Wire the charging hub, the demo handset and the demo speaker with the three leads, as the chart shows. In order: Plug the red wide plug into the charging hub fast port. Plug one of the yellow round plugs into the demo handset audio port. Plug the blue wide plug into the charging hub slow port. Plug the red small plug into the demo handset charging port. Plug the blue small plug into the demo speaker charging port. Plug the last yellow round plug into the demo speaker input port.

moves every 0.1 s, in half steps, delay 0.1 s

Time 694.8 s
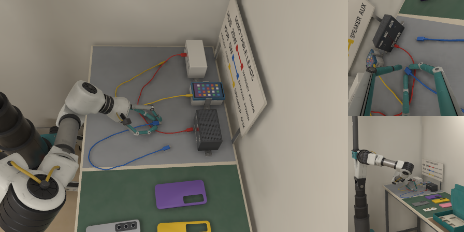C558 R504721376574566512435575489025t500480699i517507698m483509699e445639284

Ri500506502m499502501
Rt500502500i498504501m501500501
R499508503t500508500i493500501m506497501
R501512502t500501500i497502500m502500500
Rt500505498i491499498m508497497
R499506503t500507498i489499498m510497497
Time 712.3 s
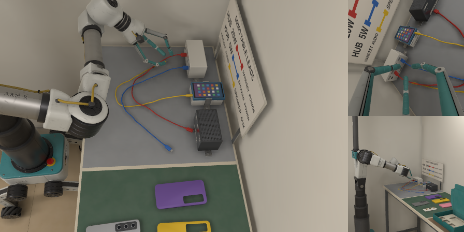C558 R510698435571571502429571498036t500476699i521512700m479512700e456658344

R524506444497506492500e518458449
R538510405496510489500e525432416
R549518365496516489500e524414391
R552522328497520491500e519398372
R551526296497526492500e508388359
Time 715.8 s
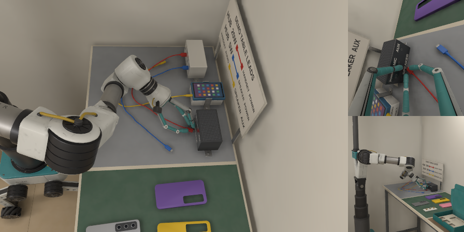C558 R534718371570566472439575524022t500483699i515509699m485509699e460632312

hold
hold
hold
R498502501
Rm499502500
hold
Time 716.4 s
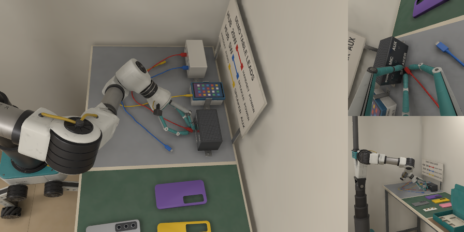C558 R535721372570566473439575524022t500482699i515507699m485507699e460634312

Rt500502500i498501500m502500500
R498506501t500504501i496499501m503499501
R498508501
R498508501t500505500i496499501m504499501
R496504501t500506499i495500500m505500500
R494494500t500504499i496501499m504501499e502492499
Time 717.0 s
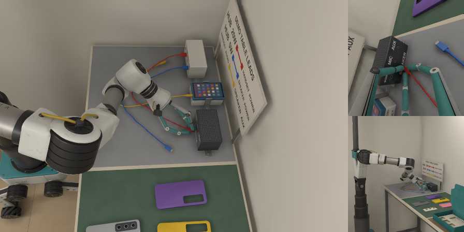C558 R534722372570566473439575524010t500489700i512503700m489503699e459635313

R492480501t500504498i492499497m507499497
R489466504
R488452509500502500500t500502499
R486440520500510500500
R488432532500518500500
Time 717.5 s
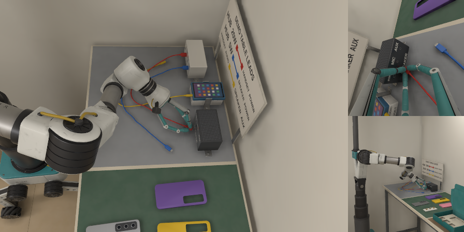C558 R533716372570566472439575525007t500493698i510503699m489503699e460631312

R491424550500530500500
R495418562501540502500
R506422568501544502500
R516434562499544503500
R530464542499532503500
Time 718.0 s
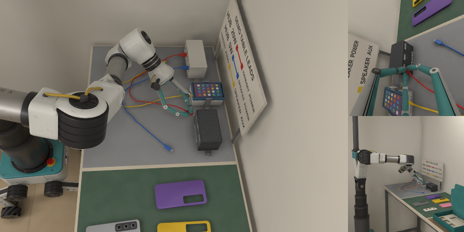C558 R533702382561567457446574539006t500494698i510503699m489503699e464628329

R538488522
R530502506500508500500
hold
R506500500
hold
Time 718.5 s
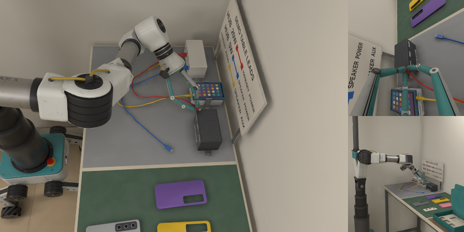C558 R538701384557567452449574543006t500494698i510503699m489503699e464629336

hold
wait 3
R500500500503500503500e501494496
R501502497506498506500
R503504497509496507500
R502508495509496507500
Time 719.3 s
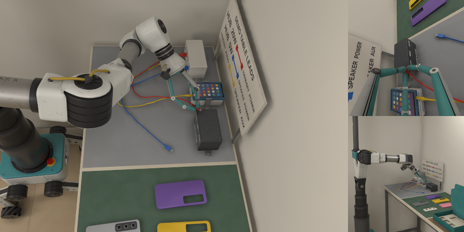C558 R538702383556569454447572544006t500494698i510503699m489503699e464628335

R501510497506498506500
R500512500
R499510503
hold
Rm506500499
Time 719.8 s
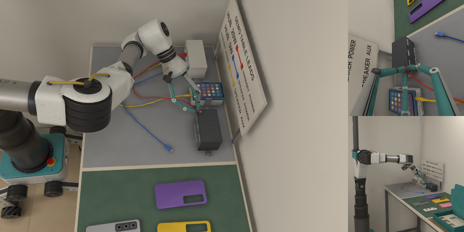C558 R539704383554572457445569546006t500493698i511502698m489502698e464628333

Ri493501499
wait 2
R495506504497500497500i497500499m503500499
R491512505493500492500i500500499m500500499
R488514509490500489500t500499500i501501500m499501500
R487516511490500489500t500499500i501502500m499502500
R488512509490500491500t500499499i502502500m498502500
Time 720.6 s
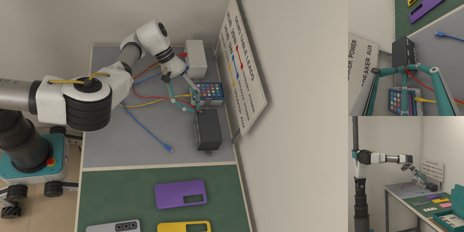C558 R538705384557568454447573544011t500489699i512502698m488502698e464630336

R491510505491500493500t500500499i502502500m498502500
R493510505491500493500t500502499
R493508505490500489500t500504499
R494510502485500482500t500506498
R493512505481500477500
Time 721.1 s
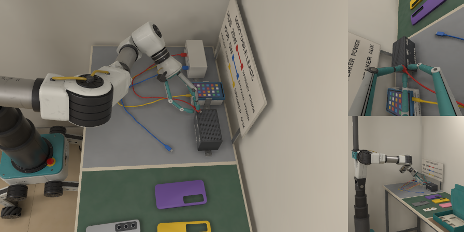C558 R538706384561562450452579539017t500485699i514504699m486504698e464632339

R493510505480498475500t500507498
R493508505484498480500t500508498
R495506504489500487500t500509498
R497504503495500493500t500509498
Rt500509498
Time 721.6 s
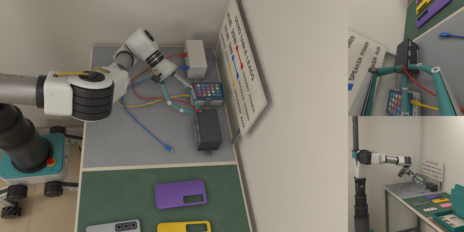C558 R538706384568548445463588530016t500486699i514504699m486504698e463635344

Rt500509497
Rt500510497
hold
Rt500510497
Rt500500501i496502501m503502501
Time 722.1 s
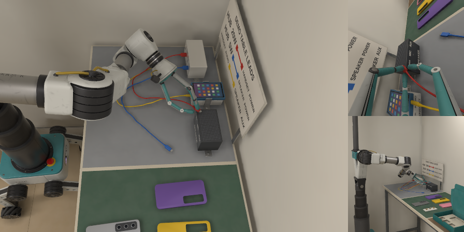C558 R538706384569547444464588530015t500487698i514504699m486504698e463635344

Rt500498501
Rt500498501i496501501m504501501
Ri496498500m504499500
Ri496497500m504498500
Ri495497500m504497500
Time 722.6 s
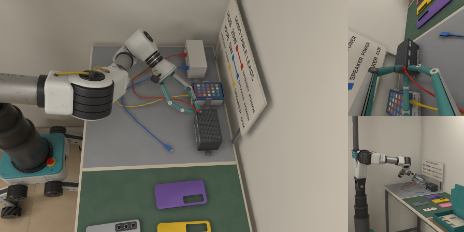C558 R538707384569547445464588530012t500483700i509505700m491506699e463636344

Ri495498500m504498500
Ri495497499m504498500
Ri499499499m504497500
Rt500508497i492495496m507496497
Rt500510497i490494496m508495496
Rt500509497
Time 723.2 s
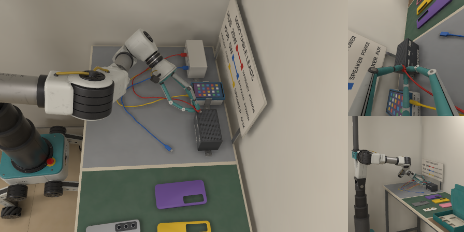C558 R538707384569547445463588530005t500483699i505503699m495503699e463636344

hold
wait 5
R496494501
R496486501
R490482502497496497500
R484484502495488493500
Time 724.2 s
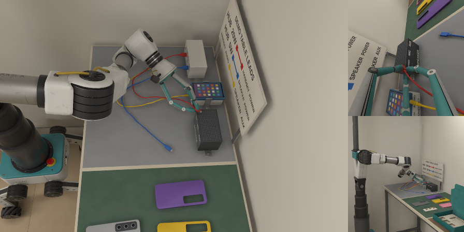C558 R537706384569547445463588530005t500484699i504502700m495502699e463635344

R477488500491478486500t500508498i491495496m509495496
R471494498488468483500t500509497i489494495m510495495
R467498497485462478500t500510497i488493494m512494495e501490461
R463502497487458475500t500511496i486492493m513493494e500488460
R463504503489456476500t500512496i485491493m514492493e499496456
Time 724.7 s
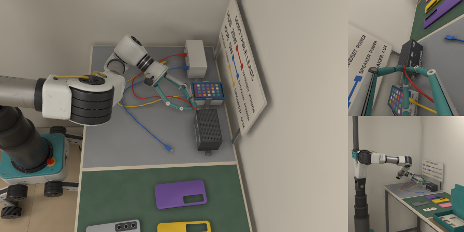C558 R534704385581537455468593518003t500485699i503502699m495503699e464633338

R463506516492454479500t500513496i484490492m516491493e496512455
R466508540495452485500t500514496i483490492m517491492e492534454
R468508571497450491500t500515495i481489491m518490491e487554460
R470506594498450494500t500516495i480488490m520489491e483566459
R473506608499450496500t500517494i479487489m521488490e480574463
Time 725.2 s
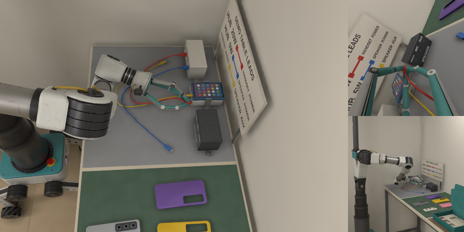C558 R529705391594526478475597506003t500486699i503503699m495502699e463636331

R479514599499454498500i478486488m522488489e479568471
R485530582499462498500t500519493i476486487m523487488
R493544558501472497500i475485486m525486487e485546493
R498554535t500521492i474484485m526485486e482552496
R500546517i473483484m527485485e483550494
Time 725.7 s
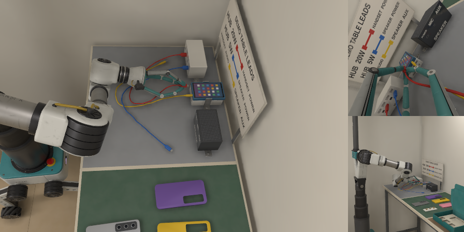C558 R526709410597525504475597499002t500487699i503502699m495502699e459648327

R500530506500496500500t500523491i472483484m528484484e486536492
Ri471482483m529483484
Rt500525490i469482482m531483483
Ri468481481m532482482
hold
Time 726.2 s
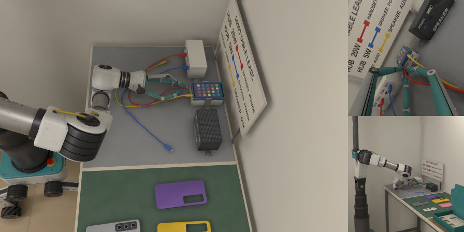C558 R527715412597524508476597498001t500487698i503502699m496502699e457655327

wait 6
R501500502498502494500
R503502503498502488500
R510504505498502488500
R515502505498502490500
R512498504
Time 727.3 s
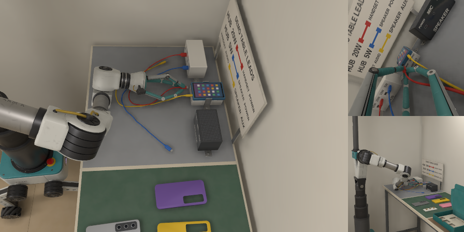C558 R527715412598521507479598498001t500487698i503502699m496502699e457656328

hold
hold
hold
hold
R503498501
R505498502
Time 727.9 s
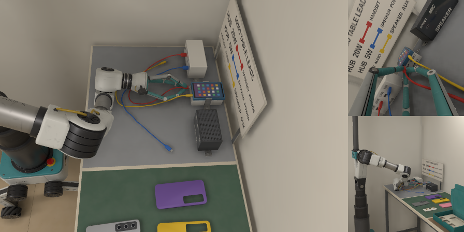C558 R529715412598518506482598497001t500487698i503502699m496502699e457657330

R509498501
R510498503
R511498502
R515498501t500525490
R518496502
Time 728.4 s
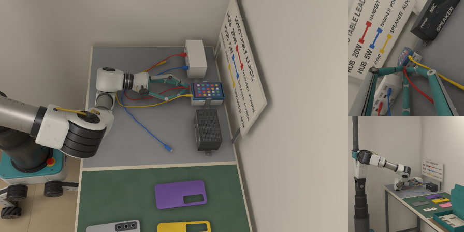C558 R531715413598518507482598497001t500488698i503503699m496503699e457657330

R522496501t500525490
R523496500
R525496499
hold
R523494498
